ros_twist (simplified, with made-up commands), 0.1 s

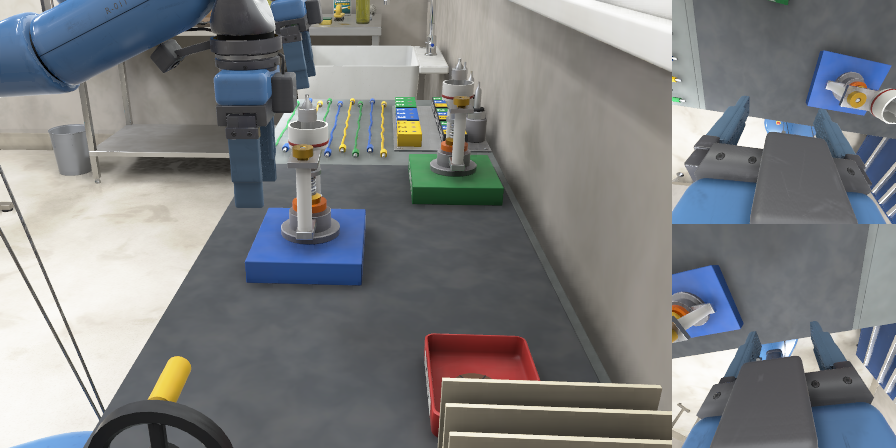R 578 -232 1056, 1 0 -100, -1 -100 0, 72. L 583 193 1093, 15 0 -99, -1 -100 0, 94. Base. Camera 705 -886 1288, -6 92 -39, 100 6 -1

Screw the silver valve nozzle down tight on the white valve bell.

finished: true
